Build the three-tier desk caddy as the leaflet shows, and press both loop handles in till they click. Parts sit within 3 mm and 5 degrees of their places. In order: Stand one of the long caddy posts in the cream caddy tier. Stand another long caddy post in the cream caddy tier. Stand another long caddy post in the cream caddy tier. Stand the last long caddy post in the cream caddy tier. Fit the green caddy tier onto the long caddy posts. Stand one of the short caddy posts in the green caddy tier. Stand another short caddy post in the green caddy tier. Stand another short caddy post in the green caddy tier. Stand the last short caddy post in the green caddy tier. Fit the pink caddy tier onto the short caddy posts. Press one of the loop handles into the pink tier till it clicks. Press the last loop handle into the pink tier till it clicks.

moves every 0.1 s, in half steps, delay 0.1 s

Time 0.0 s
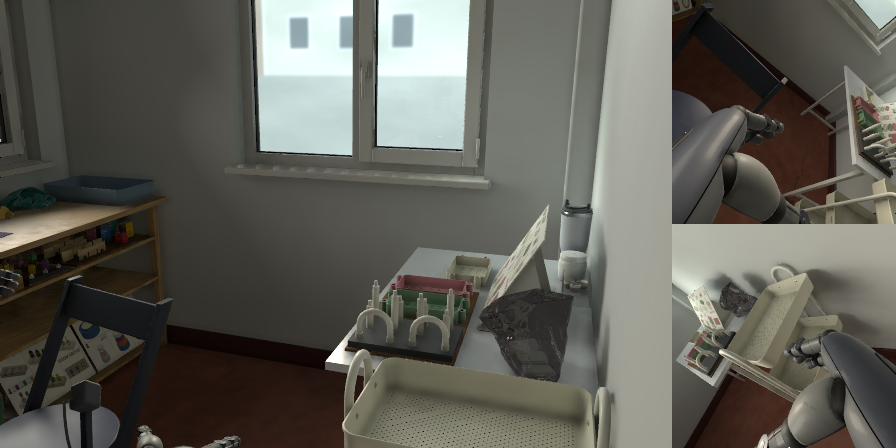C514 R452616426497528596598517498096t515488623i521606624m504606625r487607622l472604602e407672353 L333603541594533502511475404096t515512623i521394624m504394625r487393622l472396602e239643519

hold
R500498500 L500498500
R500492500e500492500 L500492500e500492500
R500484500e500484500 L500484500e500484500
R500474500e498474499 L500476500e498476499
R500468500e498468499 L500468500e498468499
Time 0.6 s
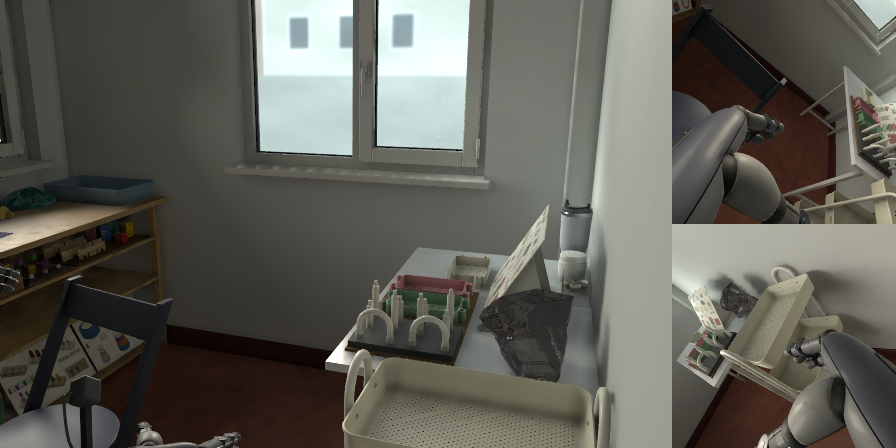C514 R452614426497528596598517498096t515488623i521606624m504606625r487607622l472604602e407670353 L333601541594533502511475404096t515512623i521394624m504394625r487393622l472396602e239641519

R500460500e500462500 L500460500e500460500
R500454500e504456501 L498454499e502456501
R500448500e508450500 L500448500e503452503
R498450499e504452499 L500450500e503452503
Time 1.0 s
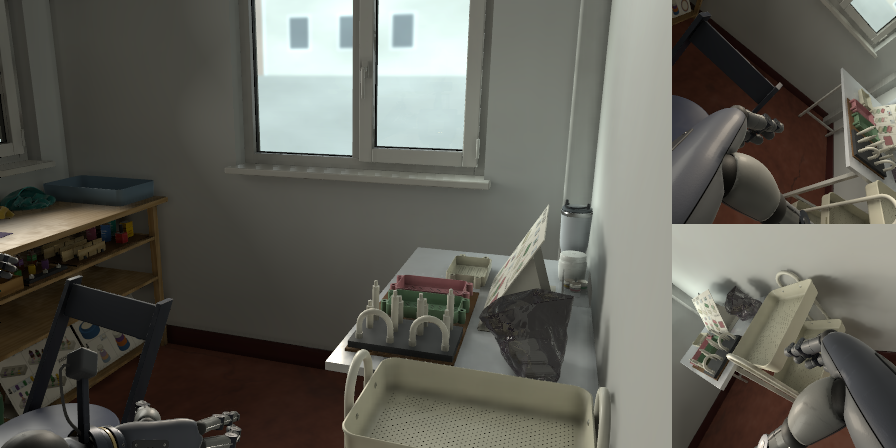C514 R452605426497528596598517498096t515488623i521606624m504606625r487607622l472604602e407661353 L333592541594533502511475404096t515512623i521394624m504394625r487393622l472396602e239633519

R498454499e502454499 L501454498e502454501
R500458500e500458500 L500458500e500458500
R500458500e500460500 L500458500e500458500
R500458500e500458500 L500458500e500458500
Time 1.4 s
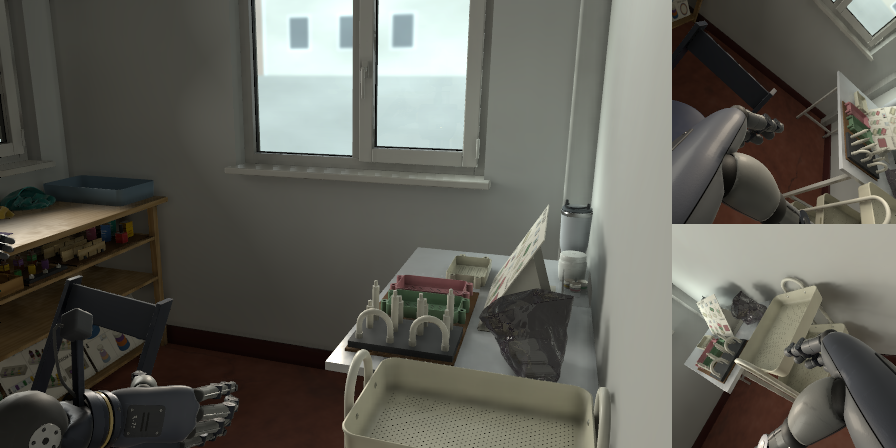C514 R452595426497528596598517498096t515488623i521606624m504606625r487607622l472604602e408651353 L333582541594533502511475404096t515512623i521394624m504394625r487393622l472396602e239623520

R500456500e502458501 L498456499e500458500
R500458500e500460500 L498458499e500460500
R500462500e498462499 L500462500e498460499
R500464500e496462499 L500462500e498462499
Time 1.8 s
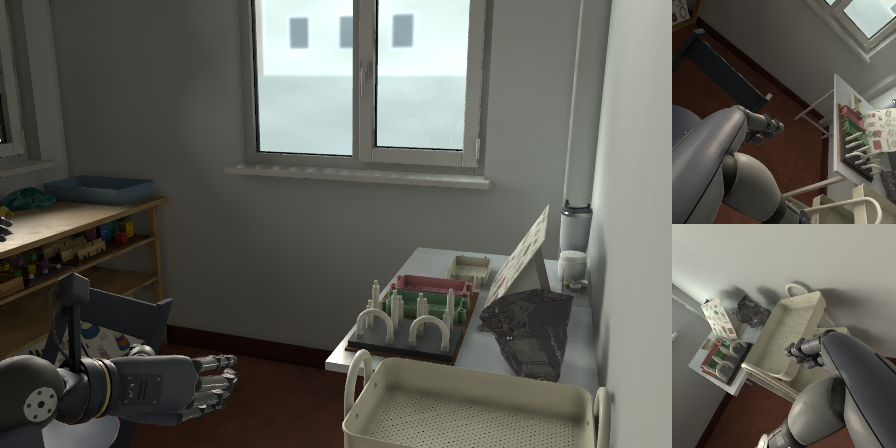C514 R452586426497528596598517498096t515488623i521606624m504606625r487607622l472604602e408642353 L333573541594533502511475404096t515512623i521394624m504394625r487393622l472396602e239614520

R500458500e500458500 L500458500e500458500
R500458500e500458500 L500458500e500458500
R500460500e500460500 L500460500e500460500
R500462500e498462499 L500462500e500462500
